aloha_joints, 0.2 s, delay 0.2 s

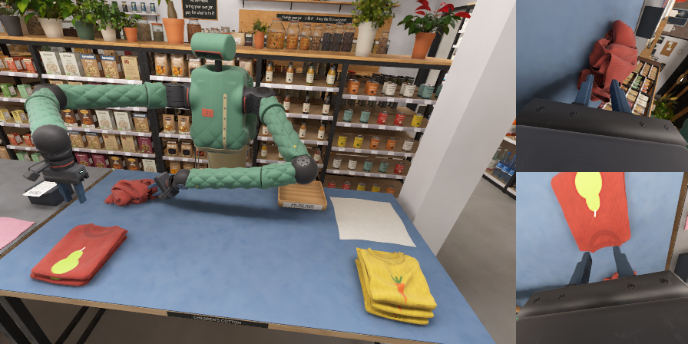R joints 97 52 -97 98 -86 88 -134, 817 -323 211, 0 0 -100, -1 -100 0, 40. L joints 74 26 -100 117 92 -23 63, 522 -222 59, -21 -84 -50, -12 -49 87, 31. Torso joints 651. Base. Camera 1426 316 711, -87 -5 -49, -9 100 5
[1.297, 0.456, -1.754, 2.037, 1.601, -0.407, 1.107, 0.28, 1.701, 0.914, -1.698, 1.710, -1.504, 1.531, -2.347, 0.36, 0.651, 0.000, 0.000, 0.000]

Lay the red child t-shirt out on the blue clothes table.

[1.294, 0.413, -1.755, 2.010, 1.567, -0.403, 1.148, 0.28, 1.702, 0.914, -1.698, 1.710, -1.504, 1.531, -2.346, 0.36, 0.651, 0.000, 0.000, 0.000]
